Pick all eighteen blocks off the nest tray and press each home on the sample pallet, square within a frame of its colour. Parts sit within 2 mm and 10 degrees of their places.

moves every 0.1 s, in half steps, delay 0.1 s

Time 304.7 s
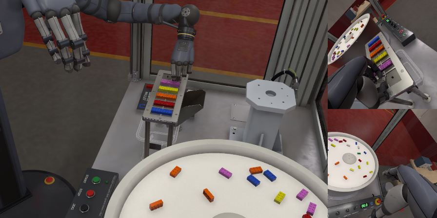C538 R460583395500600500567500426096t515488623i521606624m504606625r487607622l472604602e371568399 L521686526499600493519507598004t517467606i518439607m506457572r490459564l479460558e460653586

Lt501497498i501504498m500500498l500500498
Li501505498r500500498
Lt500496498i501506498m500500499
Lm500500499
Lt500495497i501507497l501500499
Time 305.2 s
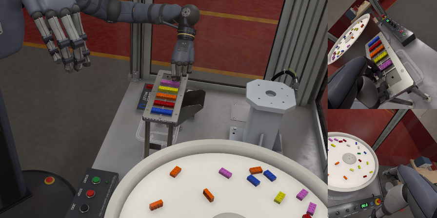C538 R460583395500600500567500426096t515488623i521606624m504606625r487607622l472604602e371568399 L521686526499600493519507598004t517467606i518439607m506457570r490459562l478460556e460653586

L501506501506500500500t501494497m500500499r499499499
L504504501509500502500i501508496m500500499
L507502501509500505500t501493497m500500499
L501504501507500498500i502509496m500500499r500500499
L492508503505500488500t501493496l500499499
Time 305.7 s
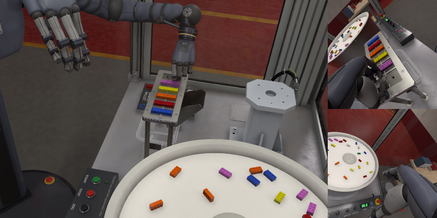C538 R460583395500600500567500426096t515488623i521606624m504606625r487607622l472604602e371568399 L521685526497600497519503598003t518466605i518439607m506456569r490459561l479460555e462651585

L497504503507500495500t501492496i502510495m500500499r500500499
L506502500509500508500
L504504501506500503500t501490496i502513494m500499499r500500499l500500499
L493506502502498491500
L497506503501498496500t500489495i502514492m500500499r500499499
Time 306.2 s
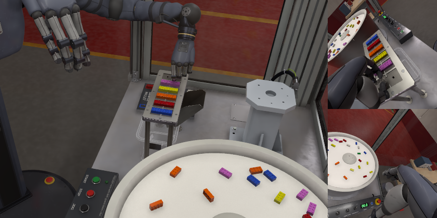C538 R460583395500600500567500426096t515488623i521606624m504606625r487607622l472604602e371568399 L521685526500600501519499598003t518465605i518439608m506456567r490459560l478459554e463650586

L507502501502500510500
L504504501503500505500t501488494i503515490m500500499r500499499
L496506502500500492500
L496504502501500496500t501487494i503516489m500500499r500500499l500500499
L504500501503500508500
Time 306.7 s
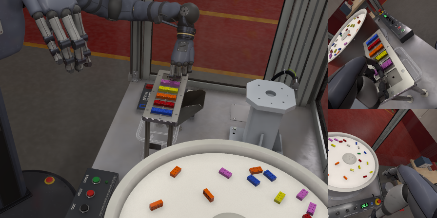C538 R461584395500600500567500426096t515488623i521606624m504606625r487607622l472604602e371568399 L521685526502600500519500598001t517465604i523440609m506456566r490458559l478459554e461651587

L503502500502500504500t503487495i500517488m500500499r500500499
L494506500500500492500
L494502500501500496500t503487495i504519486l501499499
L506498500503500508500
L504500501502500504500t503486494i504520485m500499499r500499499
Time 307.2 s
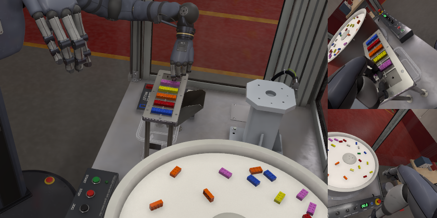C538 R461583395500600500567500426096t515488623i521606624m504606625r487607622l472604602e371568399 L521685526500600501519498598001t517464604i519439609m506456565r490458558l478459552e461650587

L493504502500500492500e484504512
L494504500498500496500t503485494i504520484
L504498501500500508500
L504500501502500504500t502488496i503518486
L493504502500500492500t502490497i504516488
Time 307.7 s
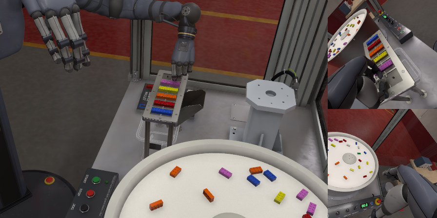C538 R460583395500600500567500426096t515488623i521606624m504606625r487607622l472604602e371568399 L521684526498600502519499598002t518464604i518440609m506455564r490457557l479458552e463649587

L494502500498500496500t501491498
L506498500502500510500t501494499i503513490m500501501r500501501l500501501
L503500500502500504500t501497501i503510492m500501502
L493504502498500490500t500499501i500508494m500501503r500501502l500501502
L494502500498500496500t500499500i497505496r500501502
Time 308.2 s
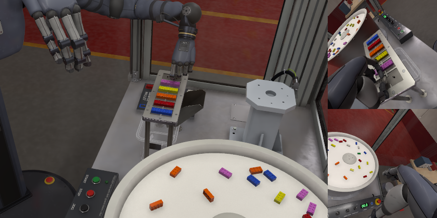C538 R461584395500600500567500426096t515488623i521606624m504606625r487607622l472604602e371568399 L521685526500600501519499598001t518465606i521442606m506456566r490458558l478459553e463648587

L506494500502500510500i499501500m500500503r500501503l501501502
L506494500502500504500
L494502500498500490500t501497498i500500501m500500503r500500502l500500502
L494502500500500494500
L506494500502500510500
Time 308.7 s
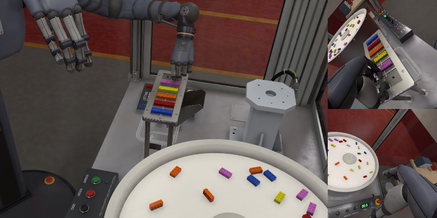C538 R461584395500600500567500426096t515488623i521606624m504606625r487607622l472604602e371568399 L521685526502600501519499598002t517467607i519443605m507456570r490459562l479460556e462649588

L504496501500500506500
L493504502498500490500
L494504500500500494500
L507494498500500508500
L504496498500500506500e513484501
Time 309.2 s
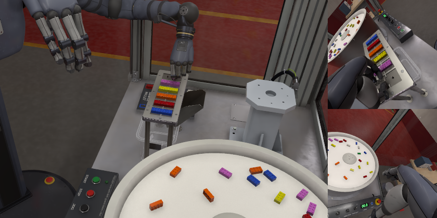C538 R461583395500600500567500426096t515488623i521606624m504606625r487607622l472604602e371568399 L521684527501600501519498598002t517467607i519443605m507456570r490459562l478460556e461649588

L493502502500500492500t501495497i500501501r500500501l501500501e484502512
L494502500500500494500
L506494500500500508500
L506494500500500506500
L494504500500500492500
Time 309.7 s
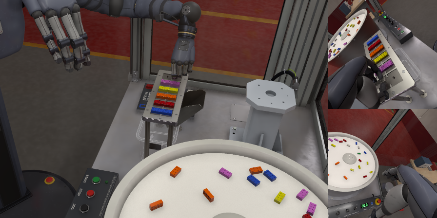C538 R460583395500600500567500426096t515488623i521606624m504606625r487607622l472604602e371568399 L521683526498600502519499598002t518467607i519443605m507456570r490459563l479460557e463647588

L494504500500500494500
L506494500502500507500
L504494498500500506500
L492504500498500493500i499501502
L494504500498500496500
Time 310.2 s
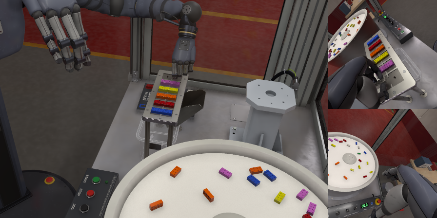C538 R461584395500600500567500426096t515488623i521606624m504606625r487607622l472604602e371568399 L521684526500600501519499598002t518467607i519443605m507456570r490459563l479460557e464647587

L507494501502500507500
L506494500502500504500t501494496
L492504500500500492500i501504498
L490504502
L499496501500500500500i501506496r500500499l500500499
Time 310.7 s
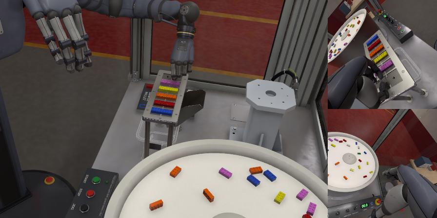C538 R461584395500600500567500426096t515488623i521606624m504606625r487607622l472604602e371568399 L520684526502600501519498598002t518465605i518440609m507456570r490459563l479460557e462648588

L506494500500500506500
Lt500494498i501508496m500500499
hold
Lt501492497i502509495r500500499l500500499
hold
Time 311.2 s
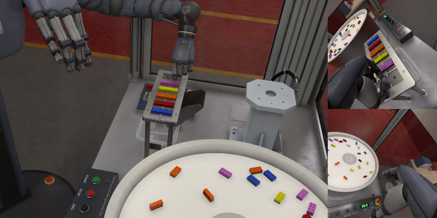C538 R461584395500600500567500426096t515488623i521606624m504606625r487607622l472604602e371568399 L521683526500600501519499598002t518465606i518440609m507456570r490459562l479460556e463647588

Lt501491496i502511494m500500499
hold
L500496500t501490496i503512493m500500498r499500499l500500499
L499490501t501490495i503512492m500500498r499499498l500499498
L495488512t501489495i503513491m500500497r500499498
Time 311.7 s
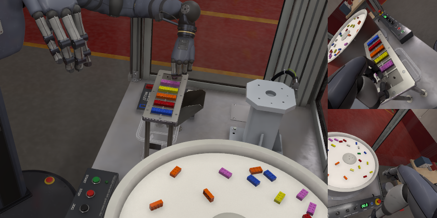C538 R461584395500600500567500426096t515488623i521606624m504606625r487607622l472604602e371568399 L521683527500600501519499598002t518465606i520440610m507456568r490459561l478460555e463647588

L489494525i501514491r500499498l500499498
L486498533499500501500m500499497r500499497l500499498
L488498535497500500500t502491496
L493504523t502492497i495512491m500499498r500499498
L496512507
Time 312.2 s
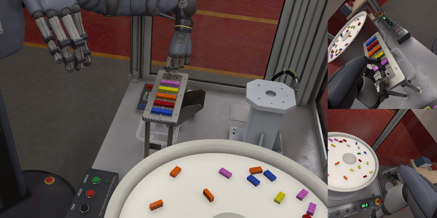C538 R461583395500600500567500426096t515488623i521606624m504606625r487607622l472604602e371568399 L518682533500600500519500598001t518464605i526441610m507455564r490457557l478458552e459649590

L500512500t503492497l500500499
L500510500t503493497
L500506500i498512491
hold
L500502500t503493498
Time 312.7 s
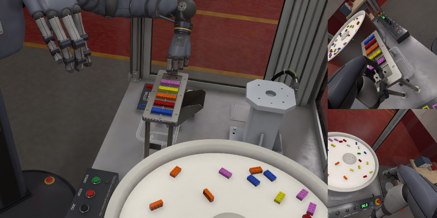C538 R461584395500600500567500426096t515488623i521606624m504606625r487607622l472604602e371568399 L518684534500600500519500598002t518465605i519440609m507455563r490457556l478458551e457650591

Li502511492
hold
hold
L500500500t500495498i501507496
L500498500t500499500i500501500
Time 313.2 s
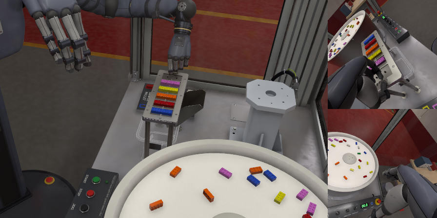C538 R461583395500600500567500426096t515488623i521606624m504606625r487607622l472604602e371568399 L518684534500600500519500598003t520466606i518441609m507455563r490457556l478458551e457650591

L499496499t500501499i500499500
L499494499t500503500i500497500
L500494500t500504500i500496500
L500494500t499507500i499492499m500501502r500501502l500501501
L500490500t497513501i498486499m500501505r500502503l501501504
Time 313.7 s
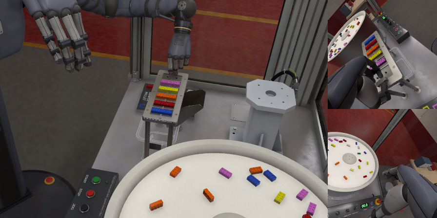C538 R461584395500600500567500426096t515488623i521606624m504606625r487607622l472604602e371568399 L518683534500600500519500598008t520469606i518437609m507455563r490457556l478458551e458650591

L500486500500498500500i498489499m500500506r500503504l501503504
L500488500500486500500t498506500m500500506r500501506l501501505e493498507
L500494500500474500500m500500505
L500498500500468500500m500501504r500500504l500500503
L499498501500468500500
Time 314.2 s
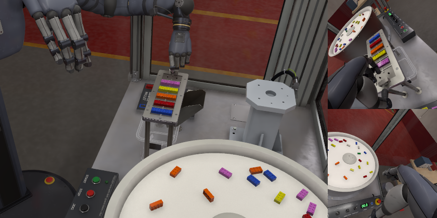C538 R461584395500600500567500426096t515488623i521606624m504606625r487607622l472604602e371568399 L519681534500600500506500600025t517481606i516425608m507456572r490459563l478461557e456650592

L500498500500468500500m500500502r500500502l500500502
L500498500500468500500
L499498499500468500500r500500501
L499498499500468500500
L500498500500468500500l501500500
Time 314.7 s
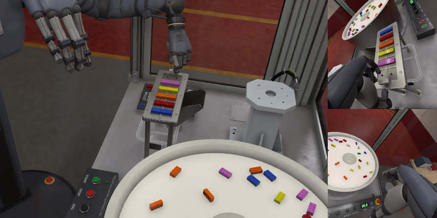C538 R461584395500600500567500426096t515488623i521606624m504606625r487607622l472604602e371568399 L518680534500600500476500597025t517481606i516425608m507456574r490460566l478461559e450654593

L500498500500468500500
L501498499500468500500
L500500500500468500500
L500498500501468499500
L500498500500468500500
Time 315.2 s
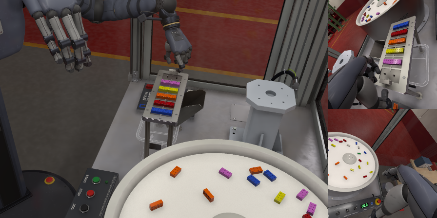C538 R461584395500600500567500426096t515488623i521606624m504606625r487607622l472604602e371568399 L519680534500600500448500586025t517481606i516425608m507456574r490460566l479461559e445657593

L500498500500468500500
L500498500500468500500
L499498499500468500500
L501498499501468499500
L501500499501468499500
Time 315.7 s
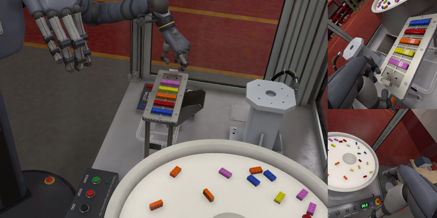C538 R461584395500600500567500426096t515488623i521606624m504606625r487607622l472604602e371568399 L519680534500600500425500567025t517481606i516425608m507456574r490460566l479461559e441660593

L500500500500468500500
L500498500500466500500
L500496500500466500500
L499498499500468500500
L499500499500468500500
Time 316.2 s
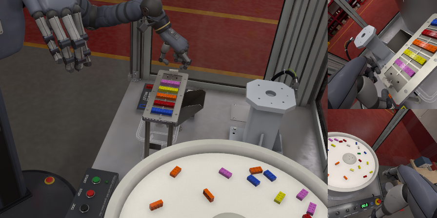C538 R461583395500600500567500426096t515488623i521606624m504606625r487607622l472604602e371568399 L519679534500600500409500541025t517481606i516425608m507456574r490460566l479461559e440663590

L500498500500468500500
L500498500500470500500
L500498500501482499500
hold
L500500500
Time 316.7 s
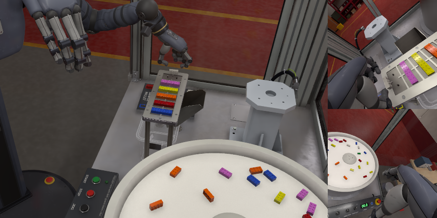C538 R461584395500600500567500426096t515488623i521606624m504606625r487607622l472604602e371568399 L519679534501600500402501519025t517481606i516425608m507456574r490460566l479461559e441665587

hold
L500498500501500501500
L500494500507500507500
L500488500513500512500e541470508
L500480497518502519500
L500474497524502524500
